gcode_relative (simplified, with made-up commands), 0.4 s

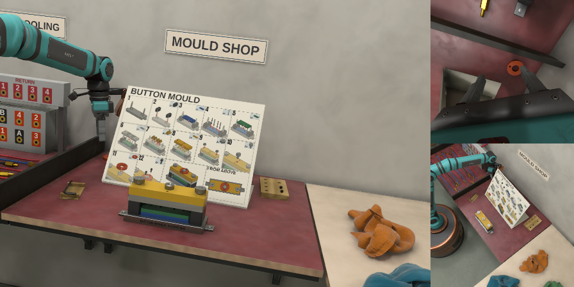R 795 116 101, 6 -6 -100, 65 76 0, 76. Base. Camera -195 -816 444, 87 43 -24, 47 -88 11

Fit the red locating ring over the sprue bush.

G91 G1 X30.8 Y1.7 Z-31.8 A1.7 B1.4 C-19.0 S76.2
